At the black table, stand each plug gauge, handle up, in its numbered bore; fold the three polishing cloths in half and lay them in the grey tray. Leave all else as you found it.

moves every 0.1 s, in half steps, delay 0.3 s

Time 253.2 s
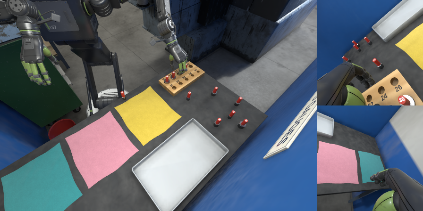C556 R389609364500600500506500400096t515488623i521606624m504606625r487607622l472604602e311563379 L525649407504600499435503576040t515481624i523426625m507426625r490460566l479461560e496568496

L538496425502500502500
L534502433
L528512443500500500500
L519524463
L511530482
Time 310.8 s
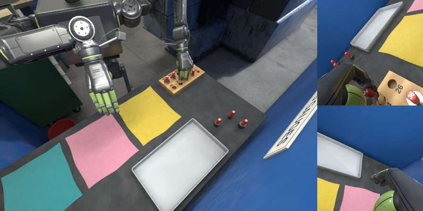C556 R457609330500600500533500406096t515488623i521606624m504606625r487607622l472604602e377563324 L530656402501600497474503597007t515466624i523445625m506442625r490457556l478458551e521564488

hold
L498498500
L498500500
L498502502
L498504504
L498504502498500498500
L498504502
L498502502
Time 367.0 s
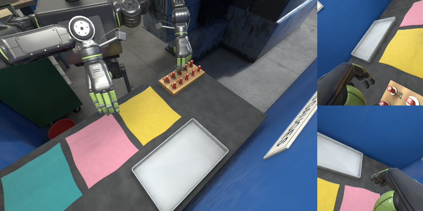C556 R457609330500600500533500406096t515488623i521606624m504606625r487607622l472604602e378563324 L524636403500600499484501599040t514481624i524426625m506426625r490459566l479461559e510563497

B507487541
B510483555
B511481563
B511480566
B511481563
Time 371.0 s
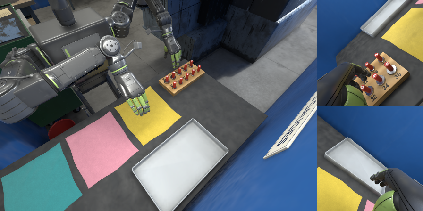C556 R478624337500600500564500423096t515488623i521606624m504606625r487607622l472604602e405578304 L515651429501600499450501587096t515508624i521397625m505399626r486421623l475433608e469579513

Ll501497498
hold
hold
hold
R496502500t500511501i500489501m500488500r500488500l500491504 L502498492t500483502i500511501m500512500r500512500l501509505
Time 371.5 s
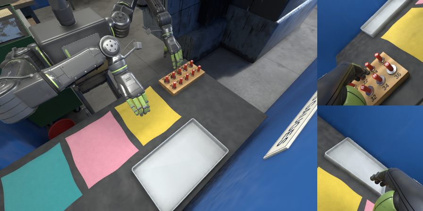C556 R478624337500600500564500423096t515488623i521606624m504606625r487607622l472604602e405578304 L515651429501600499450501587096t515512623i521394624m504394625r487394622l472397603e469579513

R492508500 L509496482
R486516500t500513501i500487500m500488500r500489500 L515496468t500485501i500513500m500512500r500511499
R482524499500498500500t500512500i500489500m500488500r500489500l501493503 L521496457500498500500t500490500i500511500m500512500r500511500l500509504
R478532501502496500500t500512500i500488500m500488500r500488500l501487503 L530496445t500491500i500512500m500512500r500512500l500511503
R474536503t500503500i500499500m500497500r500493500l500492503 L536494433500498502500t500495500i500506500m500511500r500511500l500511502
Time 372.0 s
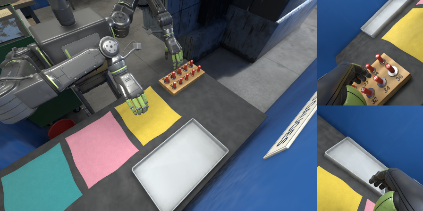C556 R477626337500600499564499423082t515498624i521595625m504596625r488596622l472596606e405579303 L517651427501600499450501587078t515498625i521405625m504404625r487404622l472403606e471579512

R472540503502498498500t500509500i500495500m500498500r500494500l500493501 L534494423500496502500t500496500i500505500m500505500r500505500l500505500
R470546503t500504500i500496500m500496500 L530494417t500499500i500501500m500500499r500503500l500502500
R470548501500496498500t500503500i500495500 L516496412498498500500t500492499i500505500m500501500r500501500l500501500
R472548503t500503500i500498500m500498500 L498498412498496500500t500499500i500502500
R474548503502496500500t501516498i500492499m500496499 L476500413500496500500t501492499i500506500m500505500
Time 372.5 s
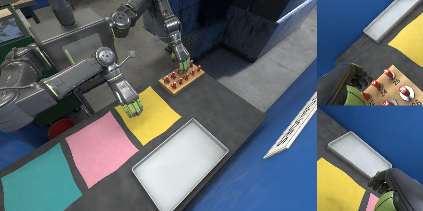C556 R471636338501600501566500425058t515511625i521584625m504586625r488583622l472584610e402583300 L526650409499600499448500586055t515488625i521418625m504419625r487418622l472416609e493586504

R478550503t500505500i500497500m500498500 L456504419t500503500i500499500m500501500
R480552501500498500500t500496500i500501500m500499500 L442506426500498500500
R482552501500498498500 L436510434e546546419
R486552504502496498500i500503500 L432524442498496502500i500499500e538540425
R488552502 L433538452e528542431
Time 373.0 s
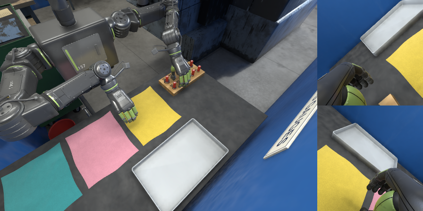C556 R465650339501600501568500427041t516521624i521576625m504579625r488581622l473583609e399591297 L522651386499600499446500584047t515483624i521421625m504421625r487419622l473417609e514602485

R492550502500498500500 L441550468500498502500
R494542502500496498500 L452554483
R496536502 L468552493500498500500
R498526500 L484544498
R498518500 L494530500500498500500
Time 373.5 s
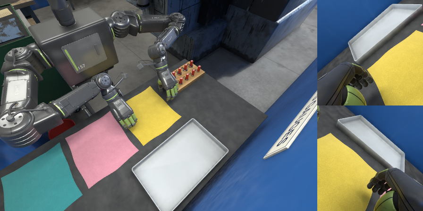C556 R462665339502600502570500429052t515513624i521580625m504580625r488581622l473583609e398600296 L506661373497600498444500583052t515487624i521420625m504420625r487419622l473417609e524614466

R498510500 L498518500
R498504500 L498508500
hold
hold
hold
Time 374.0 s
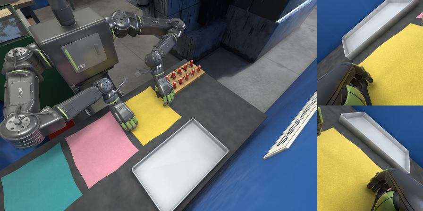C556 R462671339503600502571500429052t515513624i521580625m504580625r488581622l473583609e398605296 L503671372497600498442500582052t515487624i521420625m504420625r487419622l473417609e523620463

hold
hold
R494496500
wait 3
R500500500 L496500500
R502506500 L494506498
R502510500 L492510496
R502510500 L494510496
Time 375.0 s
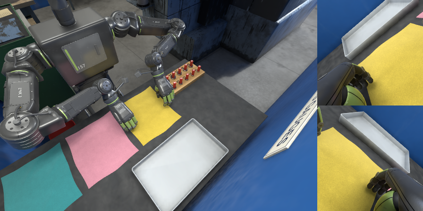C556 R462670339503600502571500429052t515513624i521580625m504580625r488581622l473583609e398604296 L503671372497600498443500582052t515487624i521420625m504420625r487419622l473417609e523621463

R502508500 L494510498
R500506500 L496508500
R498504500 L498504500
R498504500 L498504500
R498506500 L496506500
